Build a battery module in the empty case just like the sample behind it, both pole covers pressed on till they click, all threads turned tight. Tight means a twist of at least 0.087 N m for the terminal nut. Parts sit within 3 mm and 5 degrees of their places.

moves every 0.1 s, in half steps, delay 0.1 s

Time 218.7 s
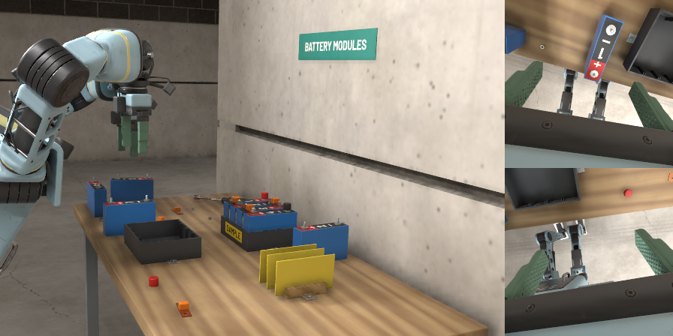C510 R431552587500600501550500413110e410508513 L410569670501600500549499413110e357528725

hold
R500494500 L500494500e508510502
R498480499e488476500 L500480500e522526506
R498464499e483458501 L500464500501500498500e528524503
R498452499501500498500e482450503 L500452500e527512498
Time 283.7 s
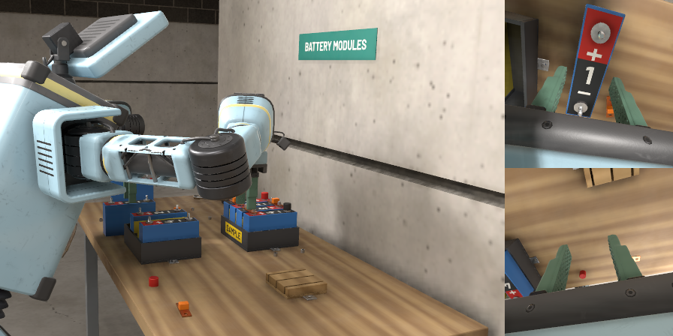C510 R498580566500600500542500409048e487545492 L412604662501600500459500591055e355539714

hold
hold
L500500500500500500460
L500500500500500500460
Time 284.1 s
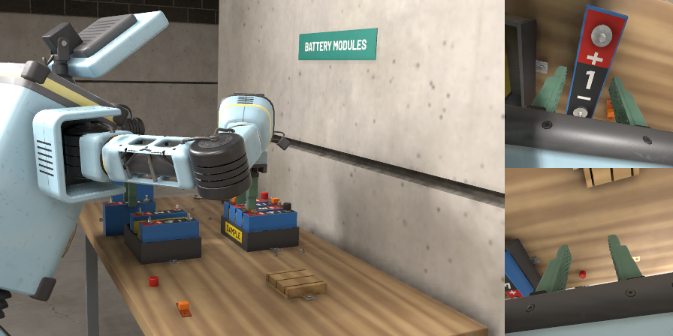C510 R498580566500600500542500409048e487545492 L412605662501600500458500591054e355540714

L500500500500500500460
L499500502500500500490
L500496500500502500490
L504480498500512500490
L506458494500526500500
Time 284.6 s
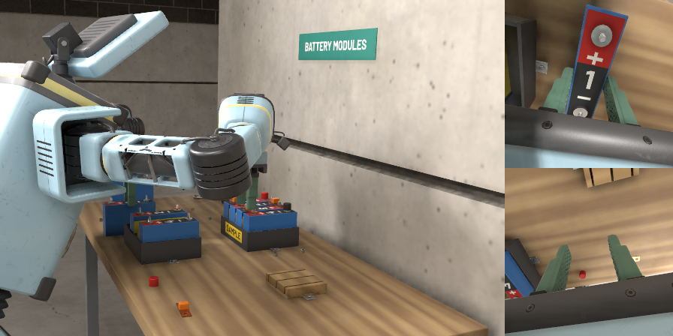C510 R498580565500600500542500409048e487545492 L412606662501600500459500591040e355540714

L513428487500546500500e509454494
L516404482500564500500
L519398481501572498500
L520404479499574497500
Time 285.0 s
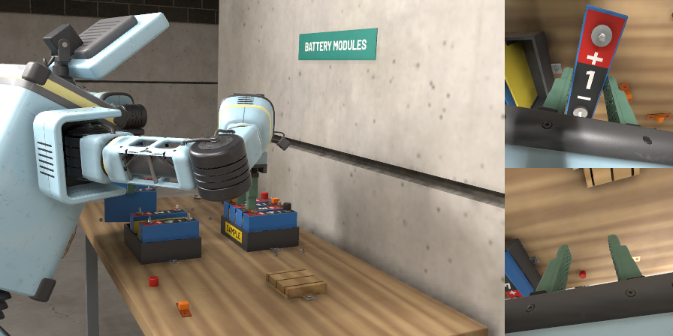C510 R498580566500600500542500409048e487546492 L415593660500600500491500600040e358533712

L517416480498574499500
L517428480500576500500
L519454481501574498500e524486487
L520478479500574500500e525496489
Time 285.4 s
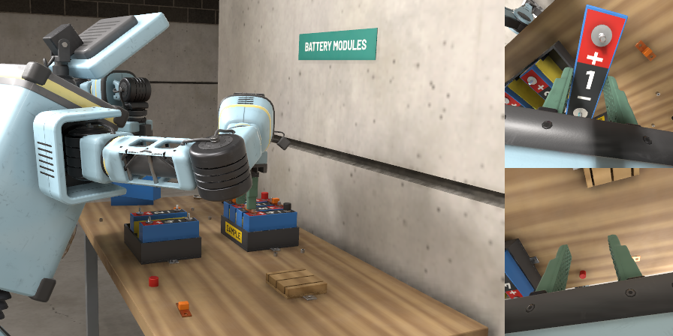C510 R498580566500600500542500409048e487546492 L419575656500600500546500589040e363527709

Re498494496 L519492481500576500500e528508489
L517494480500576500500e528514492
L517494480500574500500e528508489
L517496480500574500500e526506488
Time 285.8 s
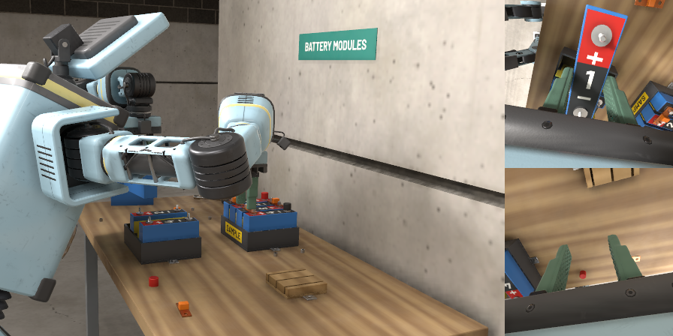C510 R498580566500600500542500409048e487545492 L423573652501600500587499549040e369528707

L519494481500574500500e525508489
L517494480500576500500e530512485
L519492481500576500500e527508486
L517494480499574502500e528512484
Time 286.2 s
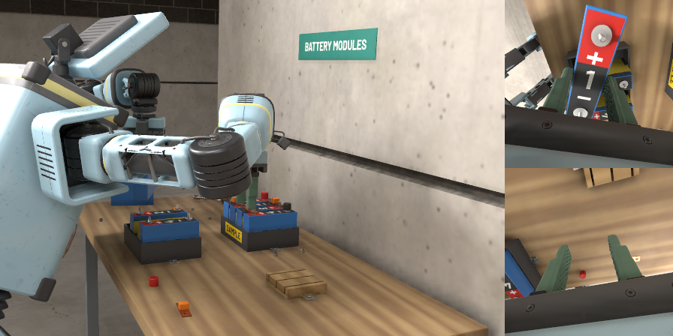C510 R498580566500600500542500409048e487545492 L427573647501600500600499494040e375531704

L517492480500574500500e525508485
L517494480500576500500e525498482
L517494480502576501500e517478480
L516498482502572501500e517484484
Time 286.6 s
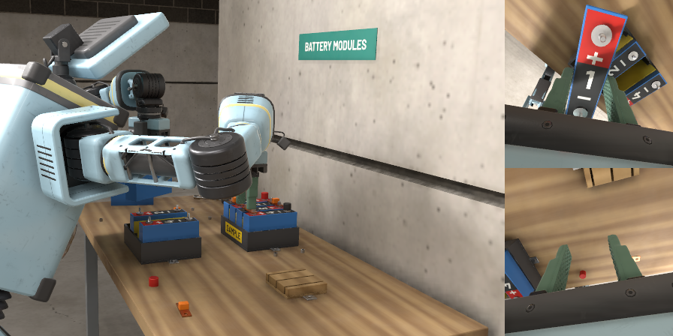C510 R498580566500600500542500409048e487545492 L431573643501600500581499441040e381533701

L515508483500560500500e517504487
L512524488500544500500e517520491
L506526494500526500500e508518498
L501518498500512500500e502510501
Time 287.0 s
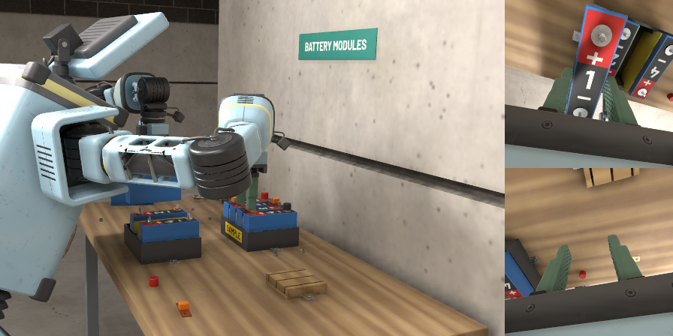C510 R498580566500600500542500409048e487545492 L434577640500600500546500411040e385533698

L499506497e499502502
hold
hold
hold
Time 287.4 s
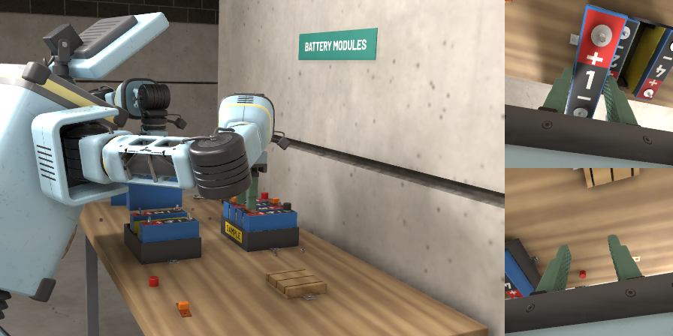C510 R498580566500600500542500409048e487545492 L434580639500600500541500409040e385535698

L497512501501500494500
L496532502504498489500
L496542502
L499538502501500498500
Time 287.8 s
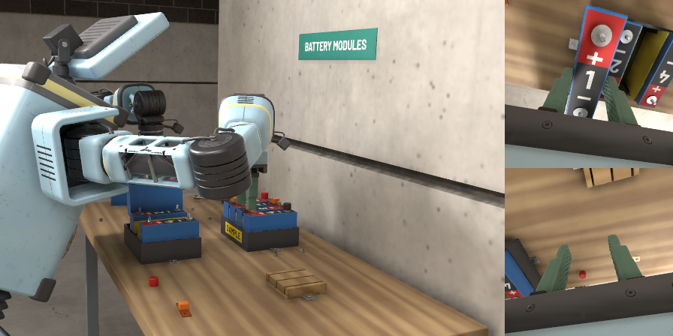C510 R498580566500600500542500409048e487545492 L434586640506600502542500409040e384537699

L500526500
L498512499
L499500497
L499498497
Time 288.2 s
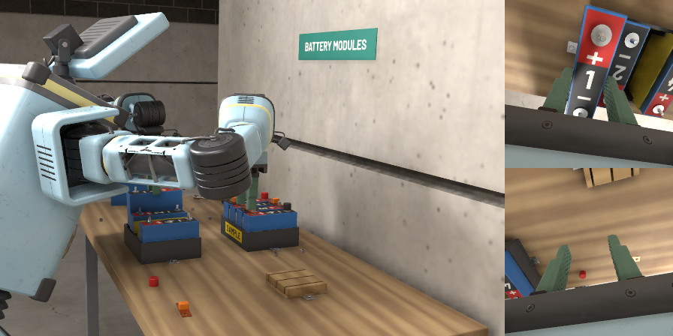C510 R498580566500600500542500409048e487545492 L434592640505600501542499409040e384541700

L500496496
L499494495
L497494493500500500500
L494496494499500502500
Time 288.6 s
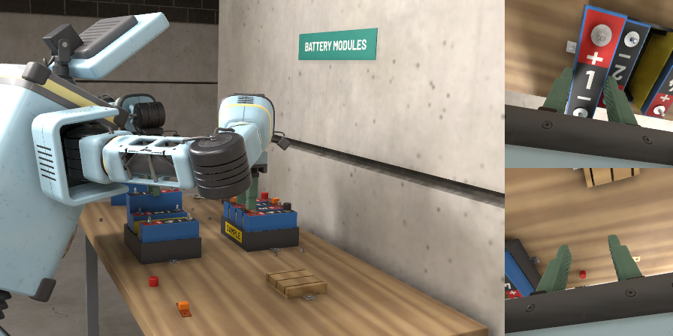C510 R498580566500600500542500409048e487545492 L434592639505600502542500409040e385541700

L498496496496500502500
L500496500496500502500
L499496502498498503500
L499496502
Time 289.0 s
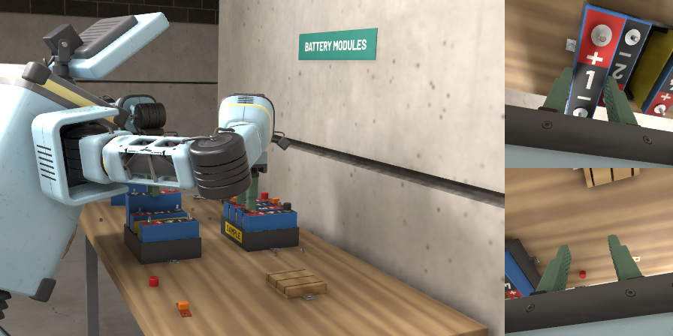C510 R498580566500600500542500409048e487545492 L434593639504600501542499409040e385542699

L498496503499500502500
L497498505
L501498503
L503500499501500503500
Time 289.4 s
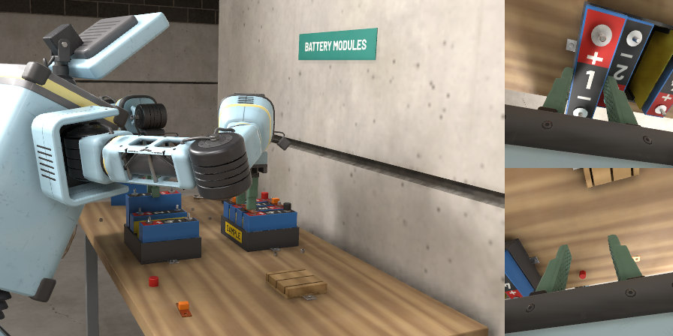C510 R498580566500600500542500409048e487545492 L434594639503600500542499409040e384543700

hold
hold
hold
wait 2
L500502500
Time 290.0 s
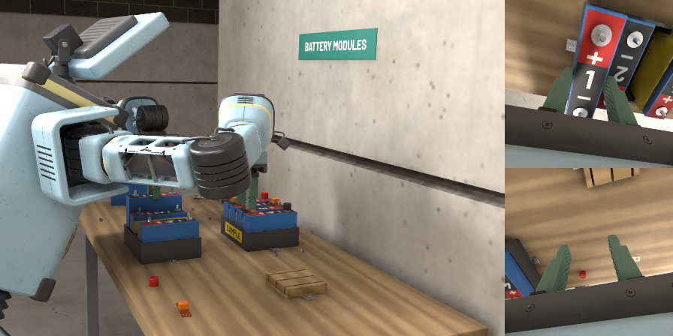C510 R498580566500600500542500409048e487545492 L434594639502600500542499409040e385543700

L500512500
L500520500
L500522500
L500520500
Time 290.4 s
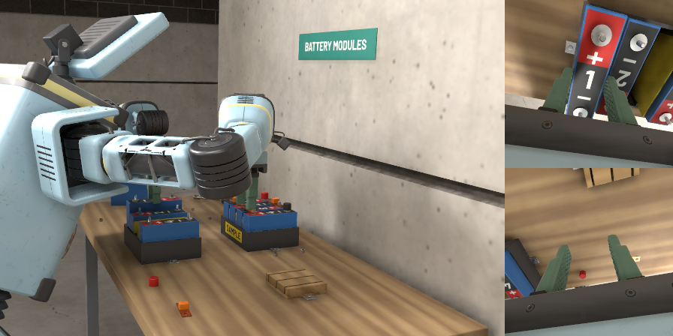C510 R498580566500600500542500409048e487545492 L434599639502600500542499409040e385545700

L500514500
L500506500
L500502500
hold
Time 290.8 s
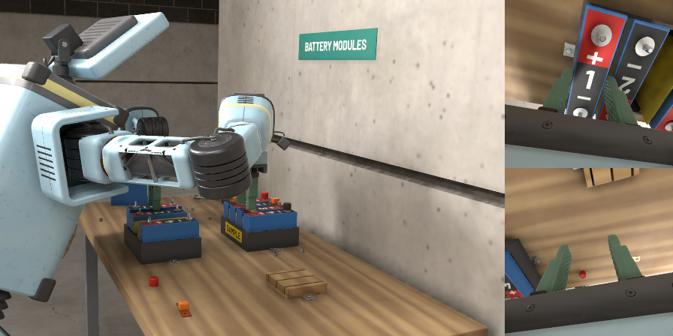C510 R498580566500600500542500409048e487545492 L434603639502600500542499409040e385548700

hold
L501500498500500500510
L501500498500500500508
L498502499
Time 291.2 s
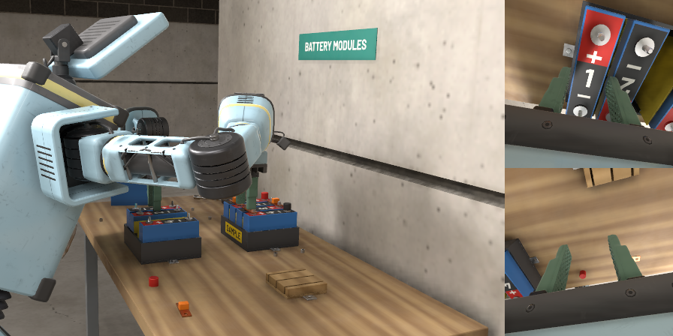C510 R498580566500600500542500409048e487545492 L434603639502600500542499409049e385548700

hold
L499498502
L499482502
L497464505500496500500
L493448524500480500500e480464514
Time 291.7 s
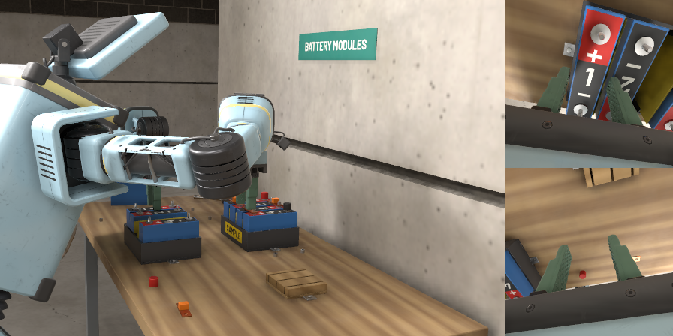C510 R498580566500600500542500409048e487545492 L434601639502600500542499409048e385548700

L486442550501462498507
L478458583501442498500
L471484606500424500500
L468496619500414500500
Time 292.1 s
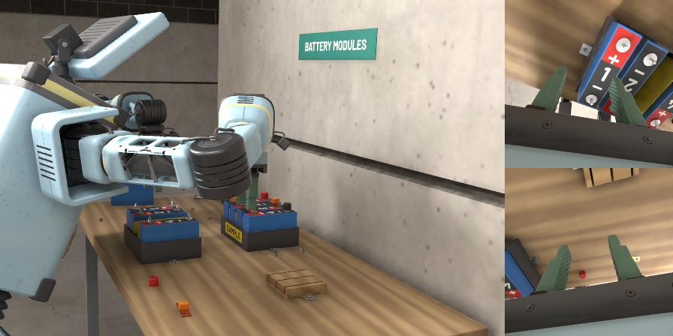C510 R498580565500600500542500409048e487545492 L431591650503600501565499424055e376541705

L468500623500410500500
L468500623500410500500e409496531
L468500623500410500500
L469498621500410500500
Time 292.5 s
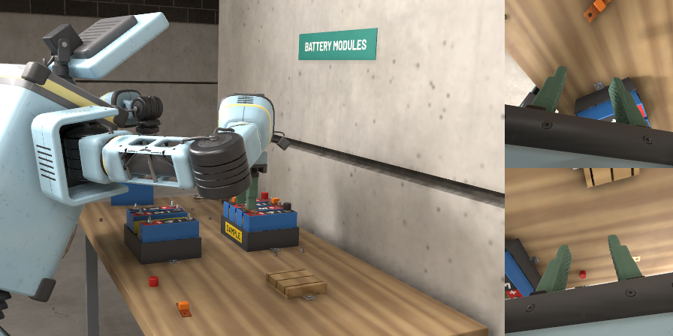C510 R498580566500600500542500409048e487545492 L424590677502600502598499481055e356541714

L468500623500410500500
L468500623500410500500
L468500623500410500500
L469500621500412500500
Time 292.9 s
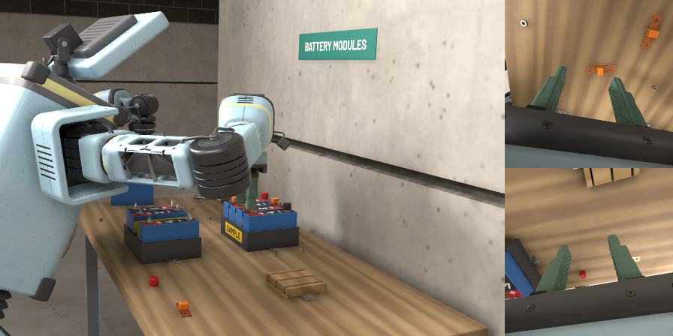C510 R498580566500600500542500409048e487544492 L416590704500600501588499548055e340542716

L469498621500412500500e467496501
L469498621500412500500e477496500
L470498620501412498500e488498500
L472500612500418500500
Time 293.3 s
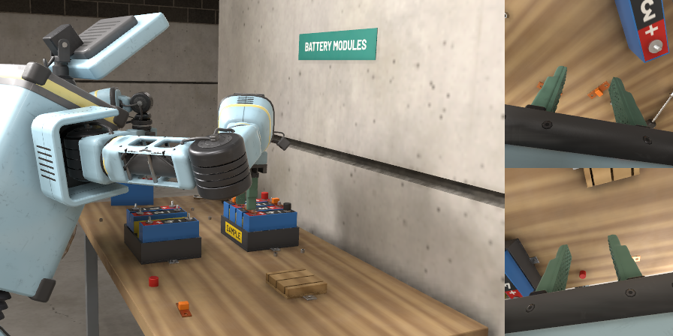C510 R498580565500600500542500409048e487545492 L408590731499600500538500592055e333543717

L477502600500426500500
L484502572500446500500
L492498544501468498500
L498498520501486498500
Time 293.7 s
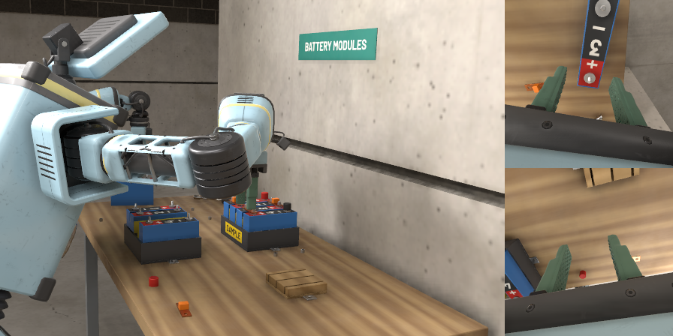C510 R498580566500600500542500409048e487545492 L402590752500600499485501599055e334543717

hold
hold
hold
hold
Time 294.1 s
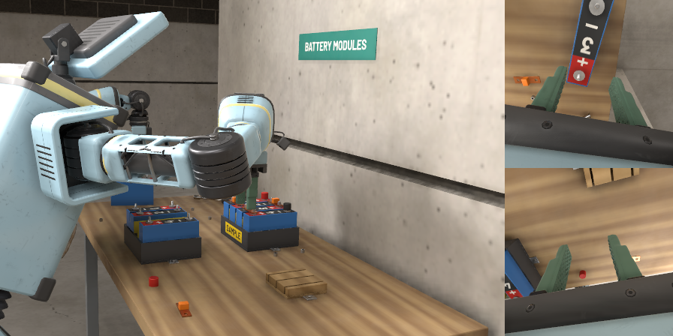C510 R498580566500600500542500409048e487545492 L402590755500600500478500598055e334543717

hold
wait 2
L486520492500502500500
L471540482502504501500
L470558484
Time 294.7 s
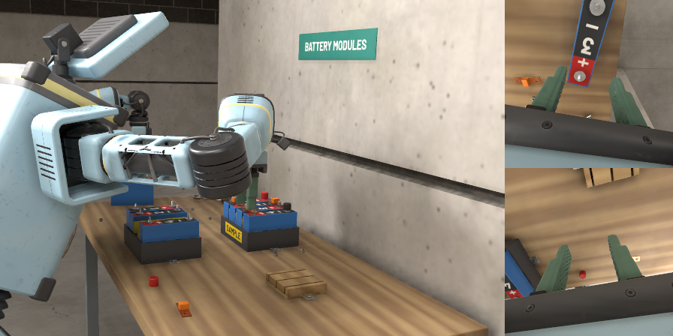C510 R498580565500600500542500409048e487544492 L401592754500600500479500598055e333543717

L483564490500502500500
L493552496
L498534499
L500516500
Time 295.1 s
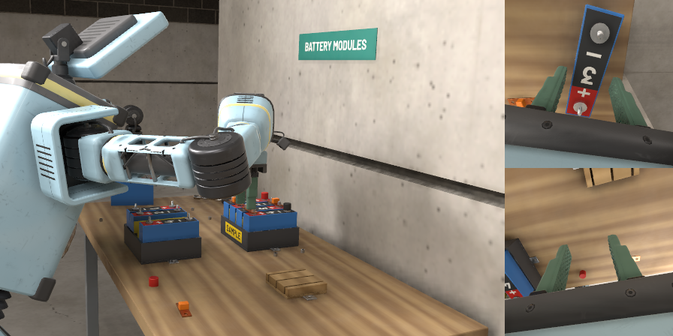C510 R498580566500600500542500409048e487545492 L396604751500600500481500598055e327548716

hold
hold
L500500500500500500460
L500500500500500500460
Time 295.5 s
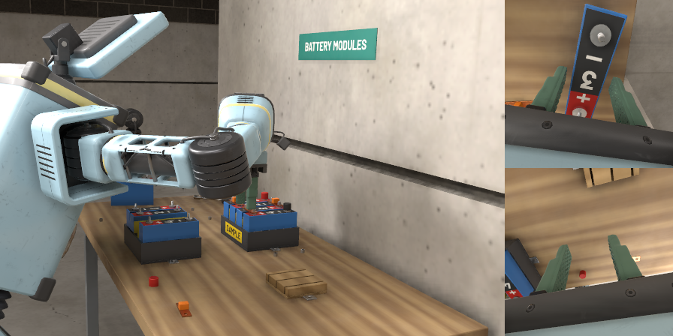C510 R498580566500600500542500409048e487544492 L396606751500600500481500598055e327549716

L500500500500500500460
L500500500500500500460
L501496498
L505482484
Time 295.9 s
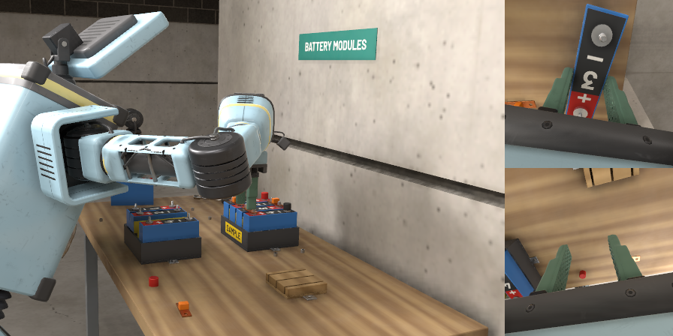C510 R498580565500600500542500409048e487545492 L396606751500600501481499598040e327549716

L513460463
L524428433500496500500e498466499
L534400406e507460500
L536396391500496500500e513462498
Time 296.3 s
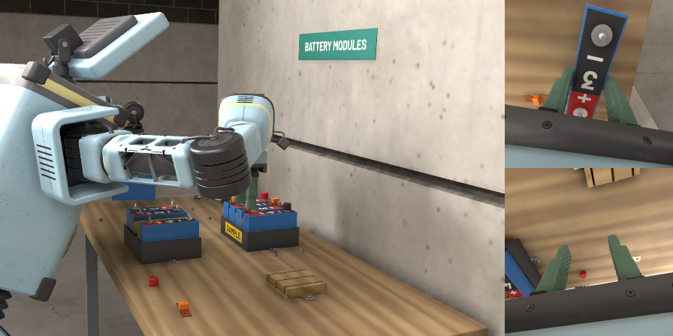C510 R498580566500600500542500409048e487545492 L400597741499600500479500598040e327546716

L538400387500494500500
L538410387500494500500
L538424387500494500500
L539446386501494498500
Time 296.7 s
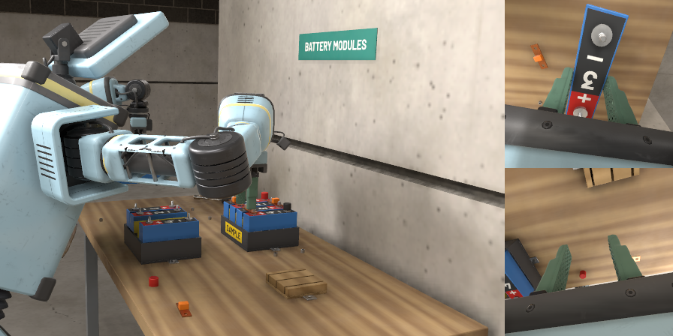C510 R498580566500600500542500409048e487544492 L409578717499600500475500597040e332538716

L540470384501494498500e554478493
L539488386500496500500e560476490
L541492387500496500500e569478486
L541492387500494500500e573484483
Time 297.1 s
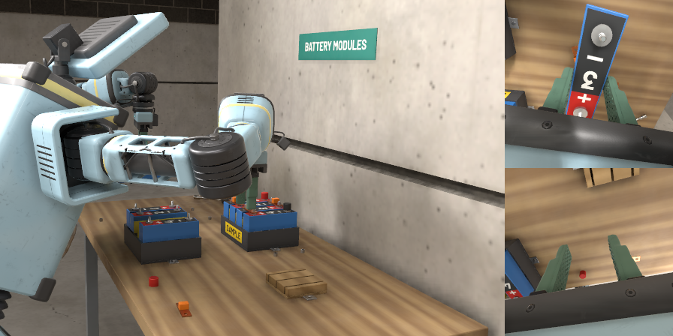C510 R498580566500600500542500409048e487545492 L418573692500600500471500596040e343533715

L541492387500494500500e580480476
L539494386500494500500e580480471
L538494387500494500500e583478464
L538494387500494500500e585478456
